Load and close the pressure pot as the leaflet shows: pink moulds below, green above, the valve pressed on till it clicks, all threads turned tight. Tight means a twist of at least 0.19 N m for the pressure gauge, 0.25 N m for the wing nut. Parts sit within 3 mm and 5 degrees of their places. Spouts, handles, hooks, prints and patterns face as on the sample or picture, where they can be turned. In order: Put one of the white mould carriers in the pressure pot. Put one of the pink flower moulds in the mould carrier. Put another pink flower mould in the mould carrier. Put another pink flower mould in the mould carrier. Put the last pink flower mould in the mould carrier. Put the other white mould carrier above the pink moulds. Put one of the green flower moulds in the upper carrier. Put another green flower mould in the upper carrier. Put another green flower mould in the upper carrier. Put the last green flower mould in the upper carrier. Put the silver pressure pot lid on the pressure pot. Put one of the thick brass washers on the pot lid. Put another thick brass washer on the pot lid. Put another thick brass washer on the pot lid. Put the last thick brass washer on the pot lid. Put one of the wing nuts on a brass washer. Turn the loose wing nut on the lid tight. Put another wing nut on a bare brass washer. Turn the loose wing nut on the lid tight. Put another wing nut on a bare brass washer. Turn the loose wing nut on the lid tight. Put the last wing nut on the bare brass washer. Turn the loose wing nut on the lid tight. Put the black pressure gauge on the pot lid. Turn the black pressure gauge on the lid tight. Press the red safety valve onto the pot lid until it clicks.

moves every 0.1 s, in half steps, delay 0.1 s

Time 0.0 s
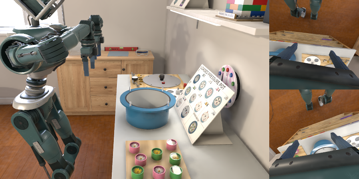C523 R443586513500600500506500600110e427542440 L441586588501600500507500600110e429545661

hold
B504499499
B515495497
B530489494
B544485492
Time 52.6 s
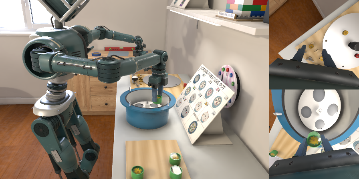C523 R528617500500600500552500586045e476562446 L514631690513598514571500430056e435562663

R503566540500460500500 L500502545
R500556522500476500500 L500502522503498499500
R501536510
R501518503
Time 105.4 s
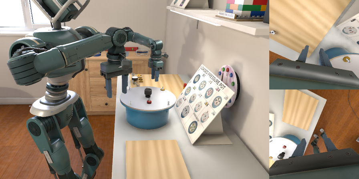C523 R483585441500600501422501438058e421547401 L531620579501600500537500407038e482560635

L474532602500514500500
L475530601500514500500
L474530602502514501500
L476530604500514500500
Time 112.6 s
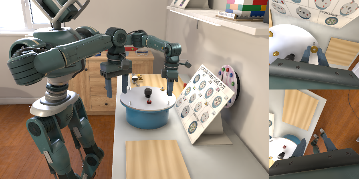C523 R483585441500600501422500438058e421547401 L542607495500600500503500400025e506554561

L499522502
L499536502
L499542502501500498500
L500536500
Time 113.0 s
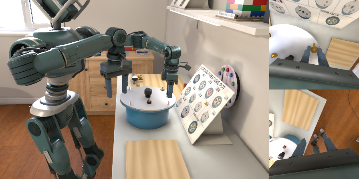C523 R483585441500600501422500438058e421547401 L542613495500600500503500400025e507557562

L500524500
L500520500
L499520502
L500522500
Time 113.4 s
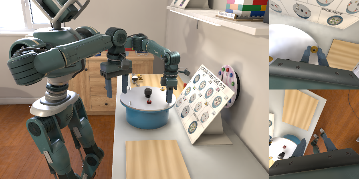C523 R483585441500600501422500438058e421547401 L542618495500600500503500400025e507559561

L500520500
L498512499
hold
L500500500
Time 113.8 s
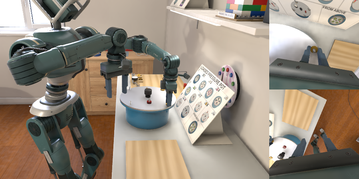C523 R483585441500600501422500438058e421547401 L542622495500600500503500400025e507561561

hold
L500500500500500500513
hold
hold
hold
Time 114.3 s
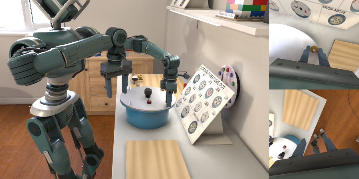C523 R483585441500600501422500438058e421547401 L542622495500600500503500400034e507561561

hold
hold
L500488500
L501472503
L499458513
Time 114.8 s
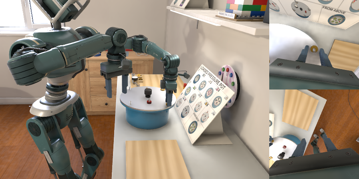C523 R483585441500600501422500438058e421547401 L542620495500600500503500400038e507561561

L496454528
L492470557
L487490582
L484500602501500503500
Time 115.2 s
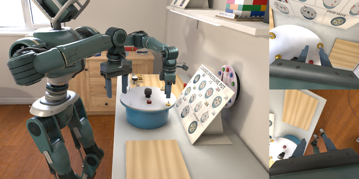C523 R483585441500600501422501438058e421547401 L540613504501600500503500400038e508556569

L482500610
L481502614
L480504616e477494609
L480508616
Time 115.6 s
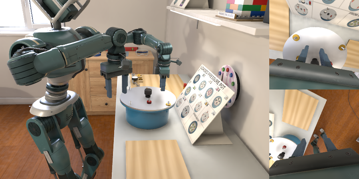C523 R483585441500600501422501438058e421547401 L536613527500600500503500400038e506556593

L481512614
L482514612
L482518612
L482520612
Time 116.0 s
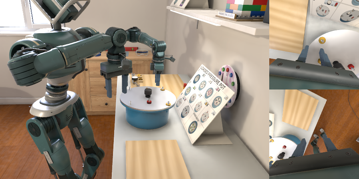C523 R483584441500600501422501438058e421548401 L532616551500600500503500400038e498557615

L482524612
L482524612
L482524612e429506569
L481524611499500502500
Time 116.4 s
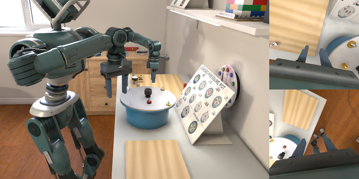C523 R483585441500600501422501438058e421548401 L528620575500600500503500400038e485560633

L483524611
L482524612
L482522612
L482522612
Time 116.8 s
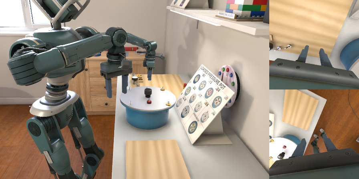C523 R483585441500600501422500438058e421547401 L524626599500600499503499400038e468561645

L482524612
L483524611
L482524612
L482522612e449504512
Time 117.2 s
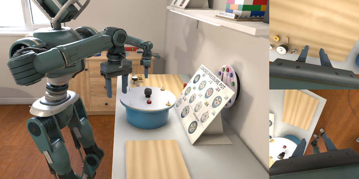C523 R483585441500600501422500438058e421547401 L520631625500600499503499400038e451562652

L481522611e457506508
L482522610e464504508
L483524611e478500505
L483524603e482502502
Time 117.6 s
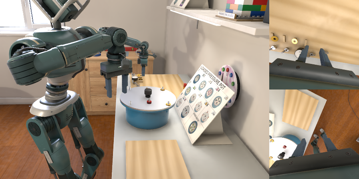C523 R483584441500600501422501438058e421547401 L516635646500600499503499400038e444562653

L485518593e492502502
L490512567e497502501
L493508543
L497504519
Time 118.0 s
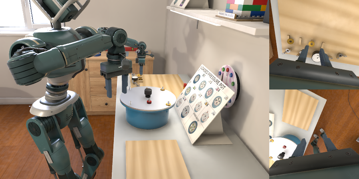C523 R483585441500600501422500438058e421547401 L513639663500600499503499400038e442563654

L498502506
L499500502502500501500
L500500500
L501502498
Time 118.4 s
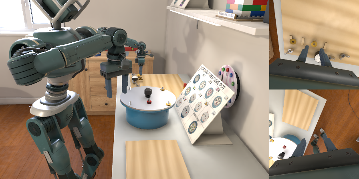C523 R483585441500600501422500438058e421547401 L513639665499600500503500400038e442563654

L500512500
L500522500
L502536501501500498500
L500546500
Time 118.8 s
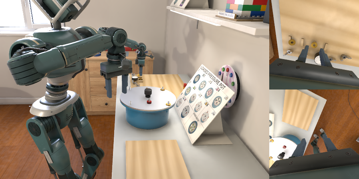C523 R483585441500600501422500438058e421547401 L513643665500600500503500400038e443563654

L499542502
L499528502
L500514500
hold
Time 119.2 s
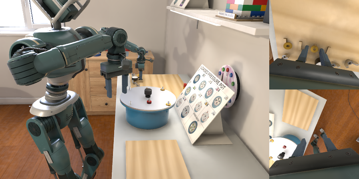C523 R483585441500600501422500438058e421547401 L513650665500600500503500400038e446563653

hold
L500500500500500500462
hold
hold
hold
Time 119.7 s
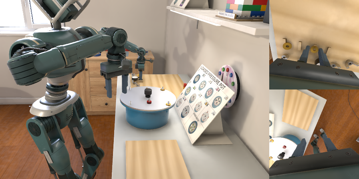C523 R483585441500600501422500438058e421547401 L513651665500600500503500400027e446563653

hold
hold
L500486500
L501470498
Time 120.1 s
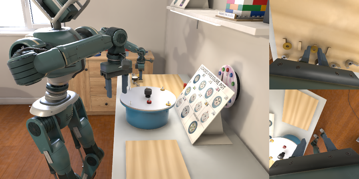C523 R483585441500600501422500438058e421547401 L513650665500600500503500400025e446563653

L502454494
L501444484e476504504
L496452459
L493468434
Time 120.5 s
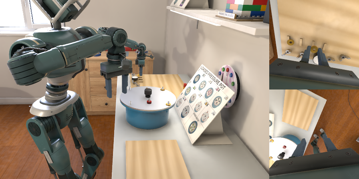C523 R483584441500600501422500438058e421547401 L513640663500600500503500400025e442563654

L489476410
L488476397
L487476391e496502500
L486478389e506508499
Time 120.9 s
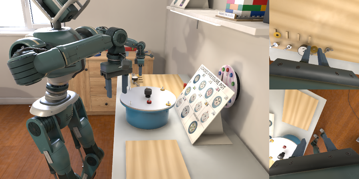C523 R483585441500600501422500438058e421547401 L511635643500600501503501400025e439562654

L487476387
L486476389
L488476390
L488476390
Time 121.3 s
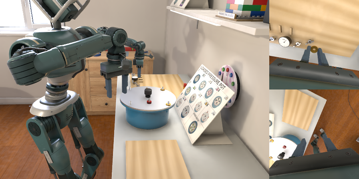C523 R483585441500600501422500438058e421547401 L508630620500600501503501400025e441562654

L488476390
L486476389
L486476389
L488476390
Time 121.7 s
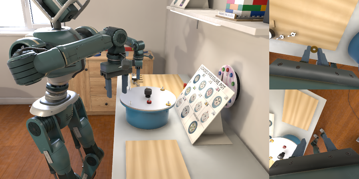C523 R483585441500600501422500438058e421547401 L505625596500600501503501400025e453562651

L488476390
L488476390
Re502500501 L488476390e591488440
L488476390
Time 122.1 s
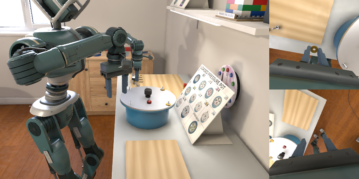C523 R483585441500600501422500438058e421547401 L503619573500600501503501400025e471561643

L488476390
L486476389
L486478389
L488478390e566482395
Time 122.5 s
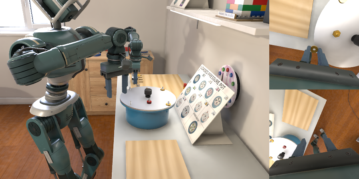C523 R483585441500600501422500438058e421547401 L500614549500600501503501400025e491558626

L488480390e555478393
L486480389e545480389
L486482389e536486385
L488482390e526486390
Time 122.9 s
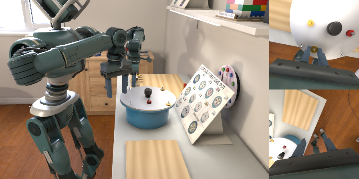C523 R483585441500600501422500438058e421547401 L498610526500600501503501400025e503554603

L486484389
L487482391
L488484404
L491492422
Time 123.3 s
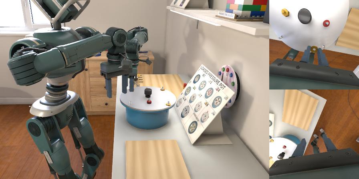C523 R483585441500600501422500438058e421547401 L495606503499600501503501400025e508551579

L495506452
L498516477
L502514494
hold
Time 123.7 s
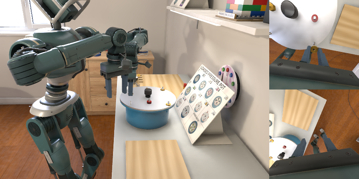C523 R483585441500600501422500438058e421547401 L494608494499600501503501400025e507552567

L500500500
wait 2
L499510502
L499522502
L499534502498500499500
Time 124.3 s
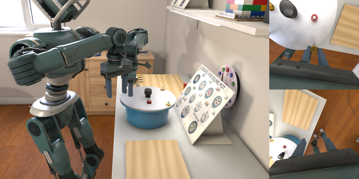C523 R483585441500600501422500438058e421547401 L494609494500600500503500400025e507553567

L499540502
L499534502
L499522502
L500518500
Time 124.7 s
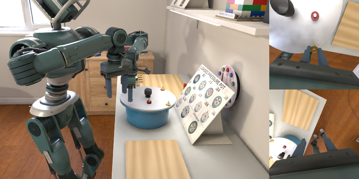C523 R483585441500600501422500438058e421547401 L494616494500600500503500400025e507556568

L500520500
L500522500
L500520500
L500512500
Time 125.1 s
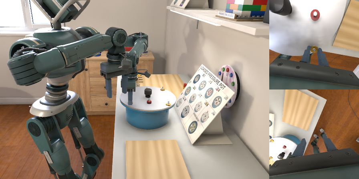C523 R483585441500600501422500438058e421547401 L494620494500600500503500400025e508558568

hold
hold
L500502500500500500513
hold
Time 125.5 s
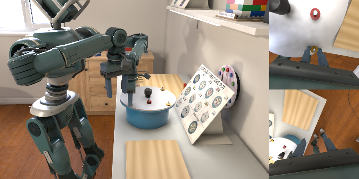C523 R483585441500600501422500438058e421547401 L494622494500600500503500400025e508559568

L500500500
hold
hold
hold
L500486500
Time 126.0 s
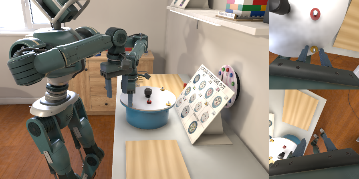C523 R483585441500600501422500438058e421547401 L494622494500600500503500400038e508559568

L501472503501500498494
L501458513501496498500
L502454530501492498500
L507470559500486496500
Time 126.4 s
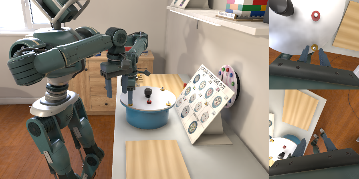C523 R483585441500600501422500438058e421547401 L494617495501600500504500400032e508557569

L510488585502480494500
L512498603502476494500
L514500611502474494500e489490609
L513500616503472492500e481492611
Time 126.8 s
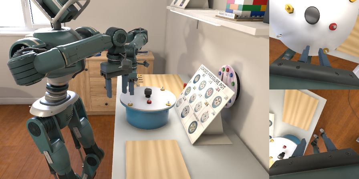C523 R483585441500600501422501438058e421547401 L496612511505600501517500401032e507554584

L512502617504474493500e472496610
L512506617504476493500
L512508617503478495500
L512512617506474494500
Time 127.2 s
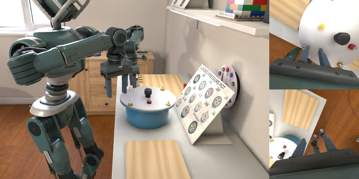C523 R483585441500600501422501438058e421547401 L498613536510599504536500407032e501553608

L512516617509468494500
L512520617510468495500
L512522617509470497500
L511524616509472497500
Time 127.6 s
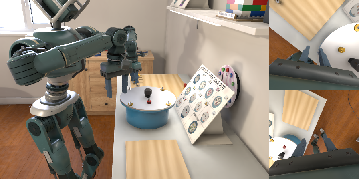C523 R483585441500600501422501438058e421547401 L501616561512599511555502416032e488557630

L511524616508474495500
L512522615508474495500
L512522615508472495500
L512524615510472495500
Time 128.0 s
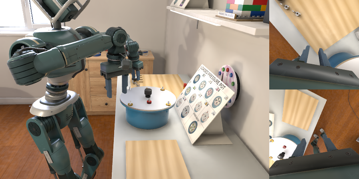C523 R483585441500600501422501438058e421547401 L503621586512598518570505429032e468561645

L511524616510474495500e417512532
L511524616508474495500e420514524
L511522616508472495500e430510519
L512522615508472495500e441504514
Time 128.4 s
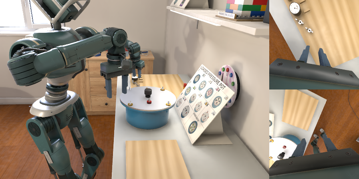C523 R483585441500600501422500438058e421548401 L505626610511596527583506445032e450563652

L511524616509474497500e454502508
L511522616508474495500e461502506
L509522615509474494500e469500504
L509522615509474494500e480500501
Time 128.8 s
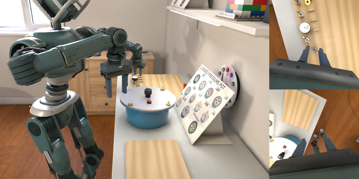C523 R483584441500600501422500438058e421547401 L507631635507594533593506463032e440564654

L511522616509474497500e490504501
L512522615508472495500
L511522612509472494500
L508520605508476495500
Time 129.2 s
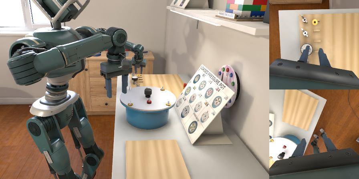C523 R483585441500600501422500438058e421547401 L509636660503592540598505483032e437564654

L509518594508480495500
L508514569507484497500
L505508544504490498500
L504502519
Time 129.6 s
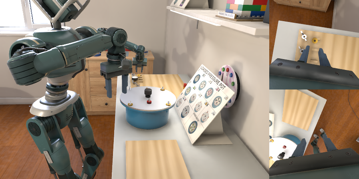C523 R483585441500600501422500438058e421547401 L510640679498590544600503499032e441564654

L501500506501498498500
hold
hold
L500512504
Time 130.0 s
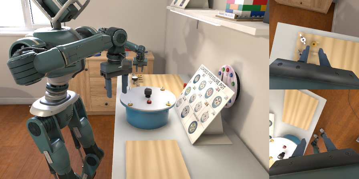C523 R483585441500600501422500438058e421547401 L510641682498589545600502501032e442564654

L500526512e504506498
L500538519500502500500
L500544522
L497538519
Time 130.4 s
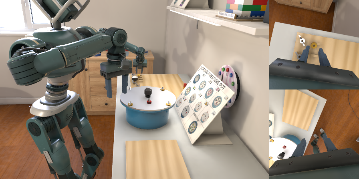C523 R483585441500600501422500438058e421547401 L510645684498589545600502500032e443565654

L499524513
L500512507
hold
L500500500
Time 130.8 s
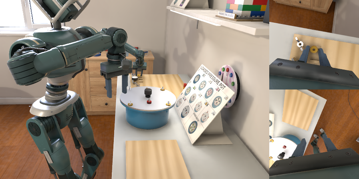C523 R483585441500600501422500438058e421547401 L510651687498589545600502500032e447564653

L498500499500500500468
hold
L500500500
hold
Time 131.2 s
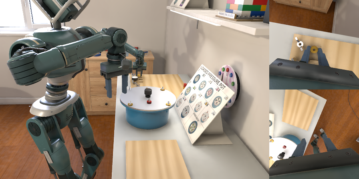C523 R483585441500600501422500438058e421547401 L510651687499589545600502500025e447564653

hold
hold
L501486498
L500470493
L496450476
